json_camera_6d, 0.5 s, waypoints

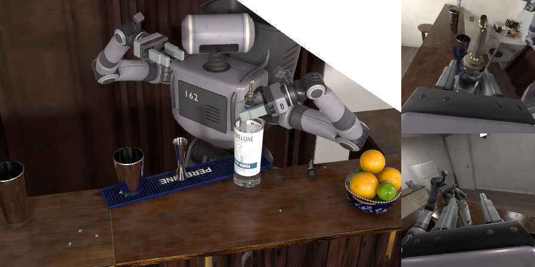R -80 -220 1661, 71 43 -56, -70 39 -60, 47. L 120 -65 1628, -93 33 14, -6 -53 85, 47. Camera 1061, -1 -85 -53
{"right": {"position": [-0.080, -0.220, 1.661], "rotation": [0.039, -0.815, -0.578, -0.701, 0.390, -0.597], "gripper": 0.047}, "left": {"position": [0.120, -0.065, 1.628], "rotation": [-0.355, -0.781, -0.514, -0.056, -0.531, 0.846], "gripper": 0.047}}

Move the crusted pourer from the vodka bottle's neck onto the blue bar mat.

{"right": {"position": [-0.080, -0.220, 1.661], "rotation": [0.041, -0.816, -0.576, -0.701, 0.387, -0.599], "gripper": 0.047}, "left": {"position": [0.121, -0.065, 1.628], "rotation": [-0.354, -0.781, -0.514, -0.056, -0.531, 0.845], "gripper": 0.024}}
